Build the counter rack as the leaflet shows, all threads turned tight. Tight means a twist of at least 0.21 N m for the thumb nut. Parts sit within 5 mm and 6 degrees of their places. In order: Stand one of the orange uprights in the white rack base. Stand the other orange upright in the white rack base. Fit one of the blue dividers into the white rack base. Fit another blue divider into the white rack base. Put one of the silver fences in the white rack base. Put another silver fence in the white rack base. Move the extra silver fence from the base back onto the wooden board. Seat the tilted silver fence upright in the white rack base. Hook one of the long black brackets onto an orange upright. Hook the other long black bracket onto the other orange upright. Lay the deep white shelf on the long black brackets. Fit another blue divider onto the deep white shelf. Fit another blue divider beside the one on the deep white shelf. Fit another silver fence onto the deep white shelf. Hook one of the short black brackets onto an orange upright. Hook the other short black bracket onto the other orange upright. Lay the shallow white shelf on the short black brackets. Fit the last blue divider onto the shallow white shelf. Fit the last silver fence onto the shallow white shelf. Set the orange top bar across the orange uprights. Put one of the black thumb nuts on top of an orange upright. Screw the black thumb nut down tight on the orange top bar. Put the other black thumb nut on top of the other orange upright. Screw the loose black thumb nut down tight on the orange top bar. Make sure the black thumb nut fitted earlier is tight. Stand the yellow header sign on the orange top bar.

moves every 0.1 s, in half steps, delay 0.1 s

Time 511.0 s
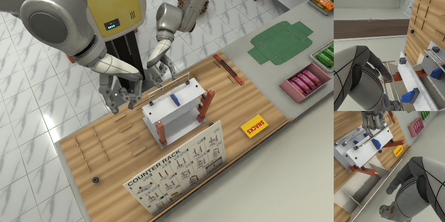C569 R467605291492580440580541544014t515530634i517572635m507547581r489543571e369546329 L494649335542560432584504555030t513482634i517420635m507452568r489454560e544551411

Lt500492499
Lt500492499
Lt500492499
Lt500492499
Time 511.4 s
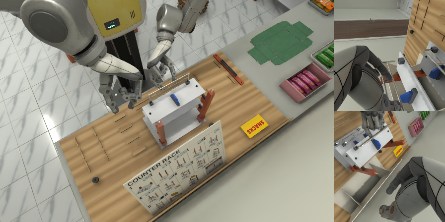C569 R467605291492580440580541544014t515530634i517572635m507547581r489543571e369546329 L494650335542560432584504555030t513482634i517420635m507452568r489454560e545553410

Lt500492499
L504498504t500492499
Lt500492499
Lt500492499
Lt500492499
